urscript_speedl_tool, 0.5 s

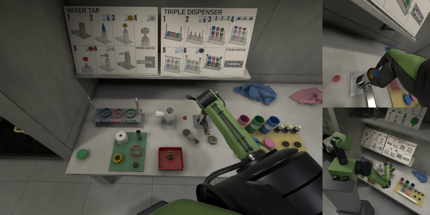R 239 668 486, 4 100 -2, 58 -1 82, 18, tips 16 25 124, 15 70 125, 7 45 63, -10 42 56. Base. Head -25 53. Camera 787, 0 80 60, 100 0 0

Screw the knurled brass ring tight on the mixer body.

speedl(in_tool([0.001, 0.000, 0.001, 0.01, 0.18, 0.25]), a=5)
rq_move(194)
set_thumb([-0.002, -0.050, 0.013])
set_index([-0.008, 0.052, 0.014])
set_middle([0.000, 0.000, 0.000])
set_ring([0.000, -0.002, 0.002])
set_base([0.000, 0.000, 0.000])
set_head([0.00, 0.00])
